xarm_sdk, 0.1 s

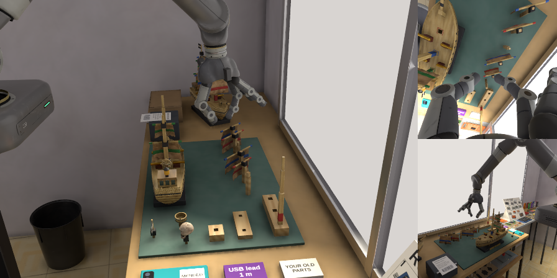R 589 275 216, 6 3 -100, 87 49 6, 30, tips 0 -28 175, 30 125 157, 0 25 178, -30 125 157. Base. Camera 598 -830 668, -4 90 -43, 100 3 -3
arm.set_servo_cartesian([588.8, 274.5, 216.3, 176.4, 0.3, 119.2])
arm.set_gripper_position(167)
arm.move_thumb(0.0, -27.8, 175.4)
arm.move_index(30.3, 124.6, 156.9)
arm.move_middle(0.0, 25.4, 178.1)
arm.move_ring(-30.3, 124.5, 156.9)
base.move(0.0, 0.0, 0.0)

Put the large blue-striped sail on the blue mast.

arm.set_servo_cartesian([620.8, 285.4, 174.1, 176.0, 0.0, 126.7])
arm.set_gripper_position(168)
arm.move_thumb(0.0, -28.0, 175.4)
arm.move_index(30.3, 124.8, 156.7)
arm.move_middle(0.0, 25.5, 178.1)
arm.move_ring(-30.3, 124.8, 156.7)
